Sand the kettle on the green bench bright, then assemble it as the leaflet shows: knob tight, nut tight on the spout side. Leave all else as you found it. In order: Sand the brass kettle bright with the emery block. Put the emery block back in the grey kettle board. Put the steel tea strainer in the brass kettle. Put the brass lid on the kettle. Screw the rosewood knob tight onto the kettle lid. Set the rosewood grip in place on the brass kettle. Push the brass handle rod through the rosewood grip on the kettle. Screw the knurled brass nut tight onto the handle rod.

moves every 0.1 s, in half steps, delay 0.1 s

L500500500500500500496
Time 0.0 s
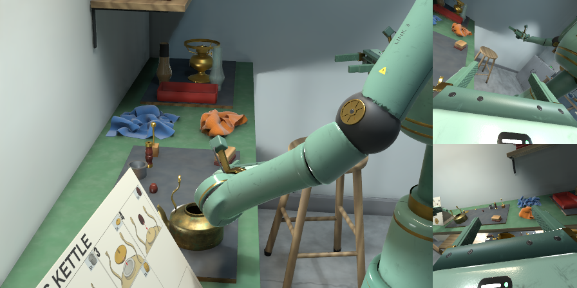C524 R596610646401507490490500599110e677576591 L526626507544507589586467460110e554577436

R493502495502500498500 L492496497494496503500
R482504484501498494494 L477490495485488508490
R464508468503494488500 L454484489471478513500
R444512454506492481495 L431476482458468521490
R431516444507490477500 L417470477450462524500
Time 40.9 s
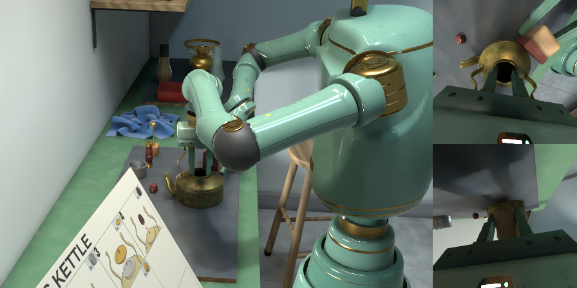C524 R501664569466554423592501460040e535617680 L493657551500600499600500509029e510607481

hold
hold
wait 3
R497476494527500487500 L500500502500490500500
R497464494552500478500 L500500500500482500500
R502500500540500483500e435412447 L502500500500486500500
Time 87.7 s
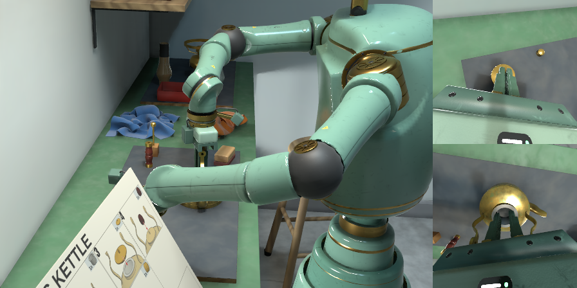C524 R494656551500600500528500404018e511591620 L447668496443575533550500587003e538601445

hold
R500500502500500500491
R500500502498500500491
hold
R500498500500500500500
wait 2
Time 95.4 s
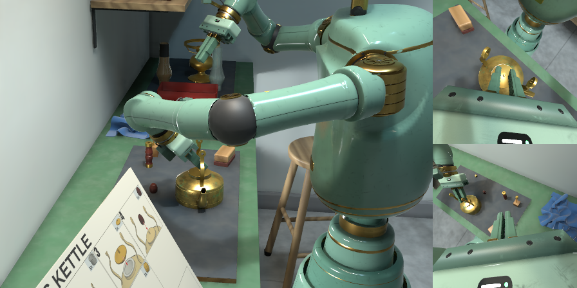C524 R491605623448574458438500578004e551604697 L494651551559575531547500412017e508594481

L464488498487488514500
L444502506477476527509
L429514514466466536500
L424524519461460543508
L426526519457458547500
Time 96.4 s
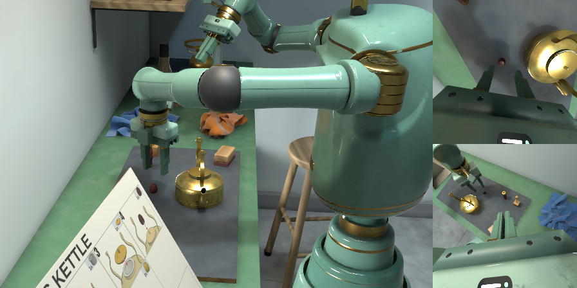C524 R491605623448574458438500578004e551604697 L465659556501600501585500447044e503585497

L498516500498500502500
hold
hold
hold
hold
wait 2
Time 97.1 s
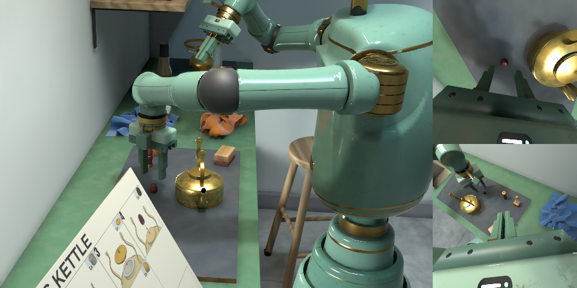C524 R491605623448574458438500578004e551604697 L464661556500600500585500447044e503586498

L500512504500500500491
L499526506500500500489
L501534506
L502532504
L502528502
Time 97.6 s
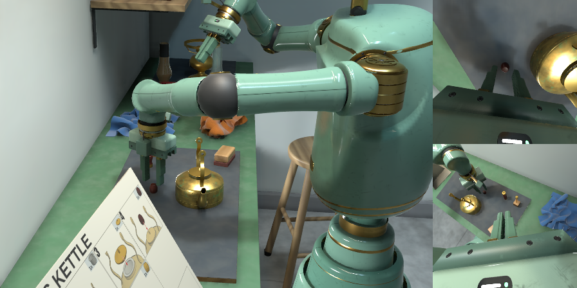C524 R491605623448574458438500578004e551604697 L464667557500600500585500447033e503590500

L502524500
L502514500
hold
hold
L500498500500500500467
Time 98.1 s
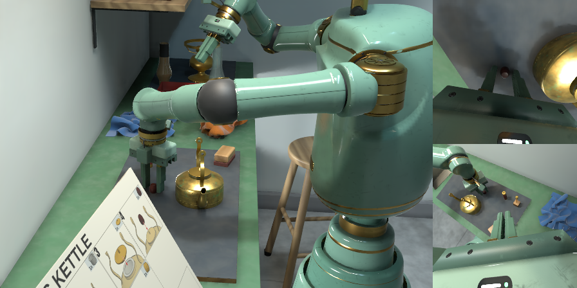C524 R491605623448574458438500578004e551604697 L464671557500600500585500447033e503593501

hold
hold
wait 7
L500484500
L500466500500494500500
L502448500500472500500
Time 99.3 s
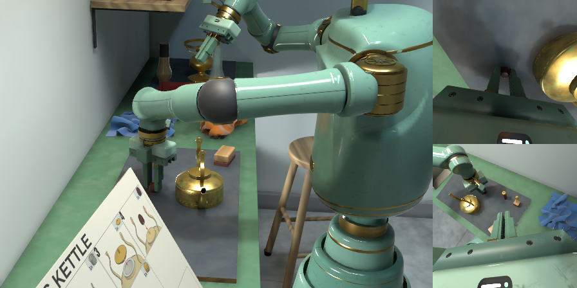C524 R491605623448574458438500578004e551604697 L464668557500600500585500448019e503590500

L504438498500446500500
L506436497500424500500
L512444497500410498500
L518460496500404498500
L520474496500400500500
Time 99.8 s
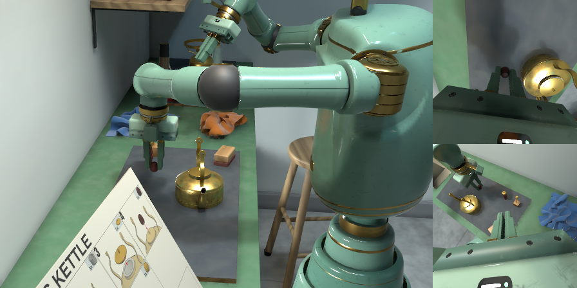C524 R491605623448574458438500578004e551604697 L466653557500600500600500509019e503584496

L524484495500400500500
L528488495500402498500
L527490493500402498500
L527490493500400500500
L527488493500402500500e506518479
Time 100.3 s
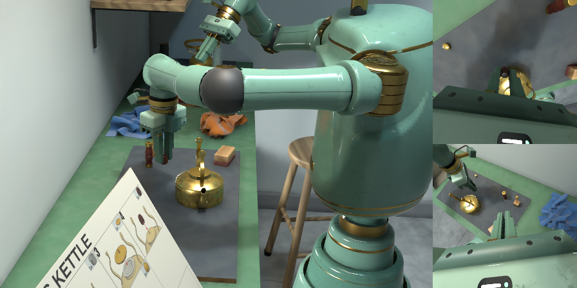C524 R491605623448574458438500578004e551604697 L472649555500600500552500585019e504585490

L527488493500402498500
L528490495500400498500
L528490495500402498500
L528488495500402498500
L527488493498400498500
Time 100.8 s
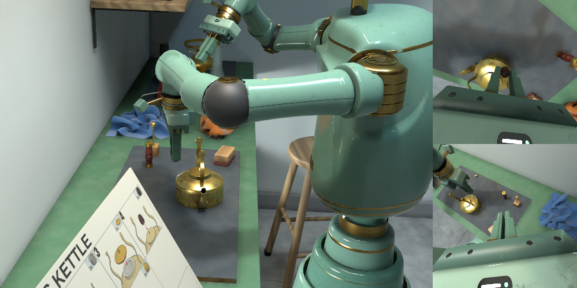C524 R491605623448574458438500578004e551604697 L479647554500600501472499596019e506589486

L527490493498402500500
L528490495500402500500
L527488493500400498500
L527490493500402498500
L528490495500402498500
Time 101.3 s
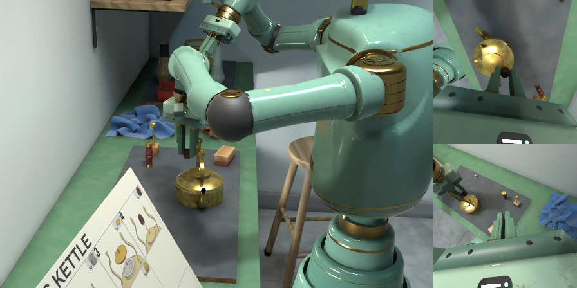C524 R491605623448574458438500578004e551604697 L487643552500600500403500525019e507595482

L526490495500402498500
L521494493500410498500
L518500496498424498500
L514510496498456500500
L510520499500486500500
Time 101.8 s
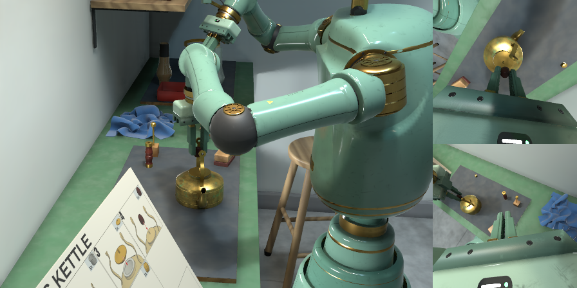C524 R491605623448574458438500578004e551604697 L492642550500600500414500448019e509601481

hold
L502504500500500500500
hold
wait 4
L500502500
L500506500
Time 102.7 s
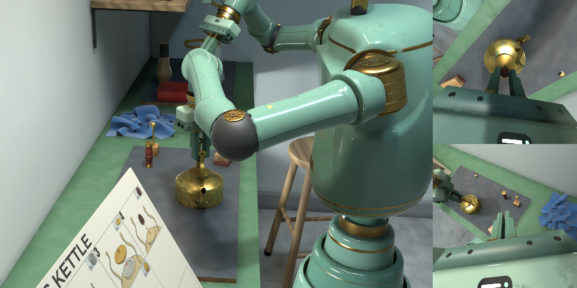C524 R491605623448574458438500578004e551604697 L493645550500600500416500446019e509602481

L500508500
L500508500
L500508500
L500510500
L500510500
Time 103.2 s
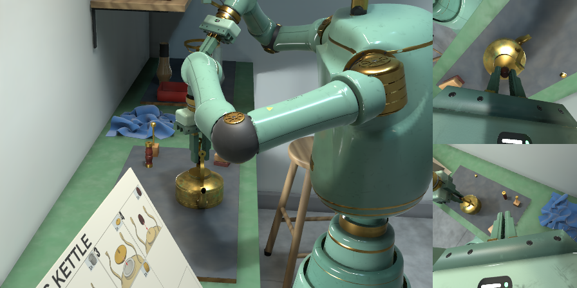C524 R491605623448574458438500578004e551604697 L493647550500600500416500446019e510604481

L502510500
L502510500
L502510500
L500508500
L500508498
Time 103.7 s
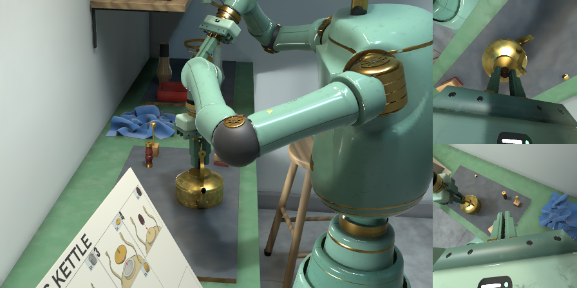C524 R491605623448574458438500578004e551604697 L493650550500600500416500446019e510605481

L500506500
L502500500
hold
hold
hold
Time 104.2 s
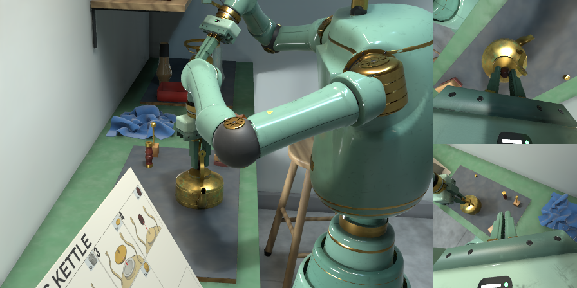C524 R491605623448574458438500578004e551604697 L493651550500600500416500446019e510606481

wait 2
L500500500500508500500
L500502500500544500500
L500504498500584502500
L500504498500602502500
L500504498500606500500
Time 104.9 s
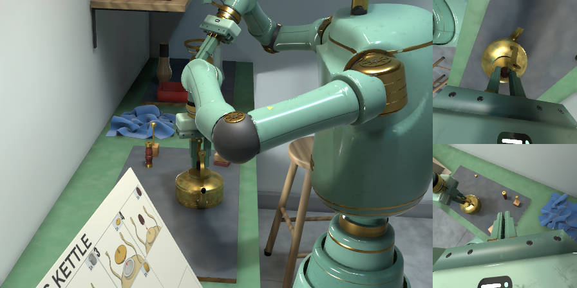C524 R491605623447574458438500578004e551604697 L493651550500600500401500485019e510603480

L500506500500608500500
L500506500500608500500
L500506498500608502500
L500504498500608502500
L502504498500608500500
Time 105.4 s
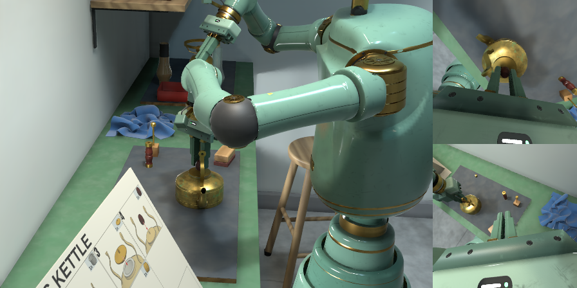C524 R491605623448574458438500578004e551604697 L493651550500600500442500582019e508593480

L502506498500606500500
L502506498500606502500
L500506498500608502500
L500504498500608500500
L500506498500608500500
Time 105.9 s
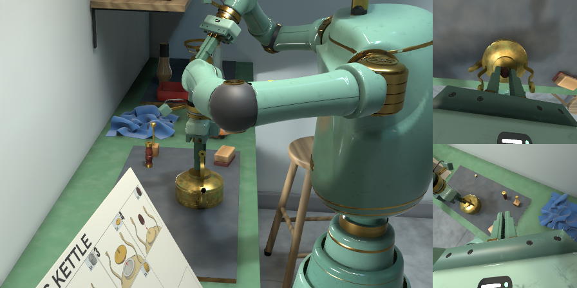C524 R491605623447574458438500578004e551604697 L493651550500600501528499596019e508588480

L502506498500608500500
L502504498500608502500
L500504498500606500500
L500506498500608500500
L500506498500608502500
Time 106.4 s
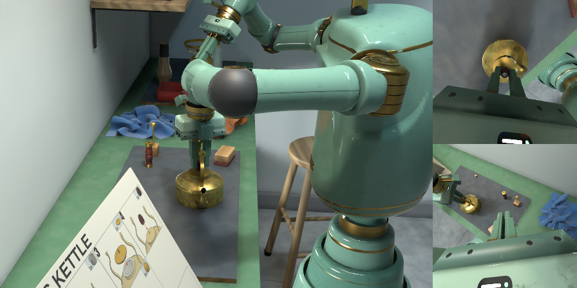C524 R491605623448574458438500578004e551604697 L493651550500600501598500518019e507580481

L500506498500608502500
L500506498500606500500
L500506498500606500500
L500506498500608502500
L500504498498608502500
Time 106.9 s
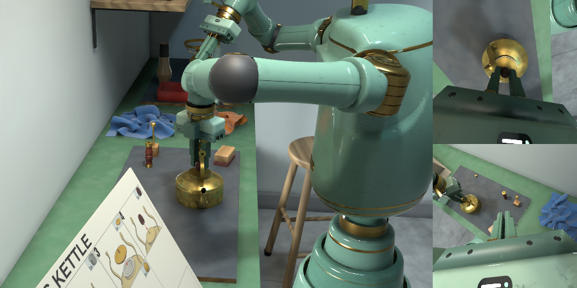C524 R491605623447574458438500578004e551604697 L493651550500600501575500434019e507576482

L500506498498608500500
L500506498500608500500
L500504498500608500500
L500506498500608502500
L500506498500606502500
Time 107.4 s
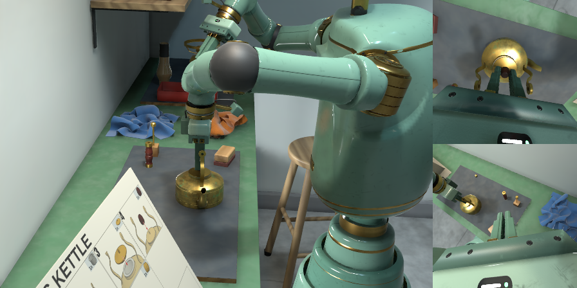C524 R491605623448574458438500578004e551604697 L493651550500600501475501403019e508570484

L500506498500600502500
L500504498498564500500
hold
hold
hold
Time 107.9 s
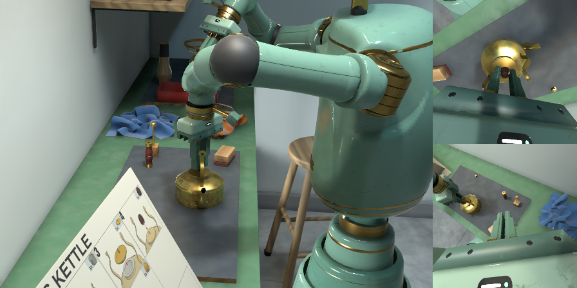C524 R491605623448574458438500578004e551604697 L493651550500600500433500426019e508569485

L500500500500500500500
L500502500500500500514
L500502500500500500510
hold
hold
L502498500500492500500
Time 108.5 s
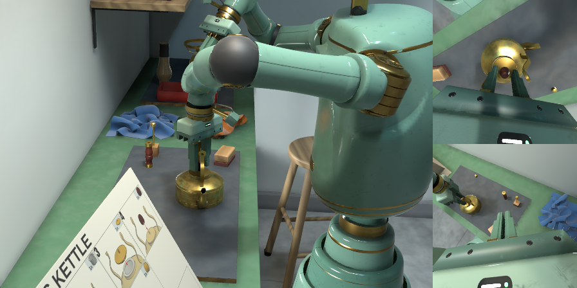C524 R491605623448574458438500578004e551604697 L493652550500600500433500426029e508569485

L502496498500452500500
L500494498500408500500
L500494500500388500500
L500496500500384500500
L502500500500382498500
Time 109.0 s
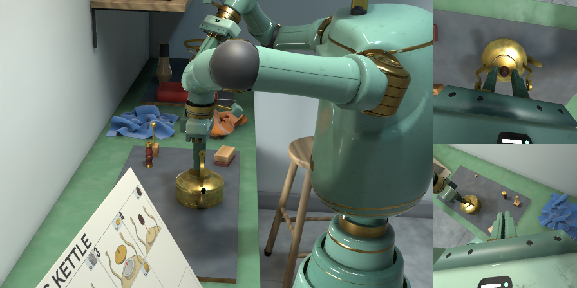C524 R491605623448574458438500578004e551604697 L493651550500600500506500400029e508571484

L502500500500384498500
L500500500500384500500
L500500500500384500500
L502500500500384500500
L502500500500384500500
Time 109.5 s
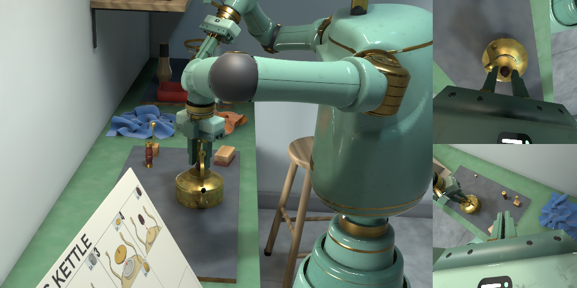C524 R491605623448574458438500578004e551604697 L493651550500600500591500459029e508576482

L500498500500384500500
L500498500500382498500
L502500500500384498500
L502500500498384500500
L502500500498384500500
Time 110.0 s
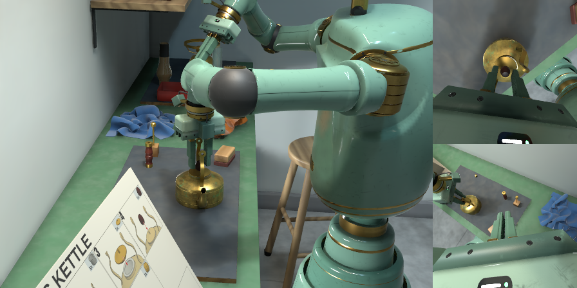C524 R491605623448574458438500578004e551604697 L493651550500600501584499554029e508581481

L500500500500384500500
L500500500500384500500
L502500500500384500500
L502500500500384500500
L500498500500384498500
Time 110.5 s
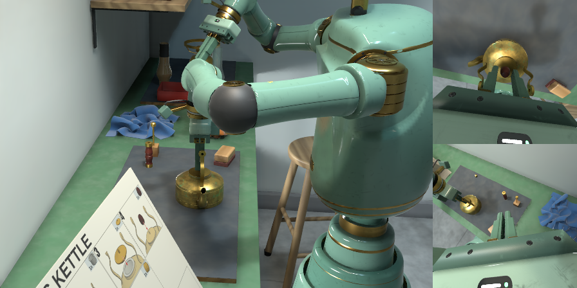C524 R491605623448574458438500578004e551604697 L493651550500600501480499598029e508590480

L500498500500384498500
L502500500498384498500
L502500500498384500500
L500500500498384500500
L502500500500384500500
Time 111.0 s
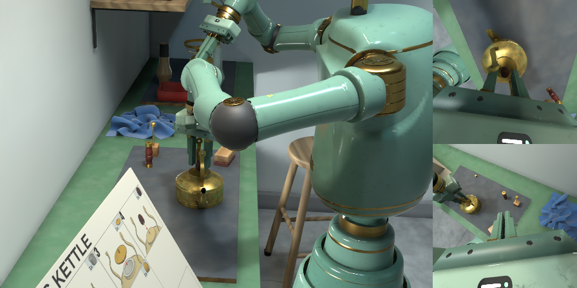C524 R491605623448574458438500578004e551604697 L493651550500600500403500526029e509598480

L502500500500384500500
L502500500500386498500
L500500502500392498471
L500500500500432500500
hold
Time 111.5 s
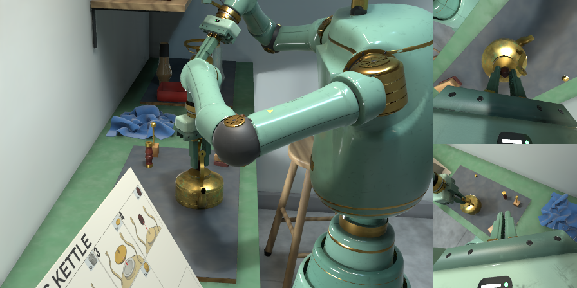C524 R491605623448574458438500578004e551604697 L493651550500600501422501437019e510605481

L502500500500498500500
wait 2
L500500500500500500500
L500502500500526500500
L500504500500574500500
L502506500500606500500
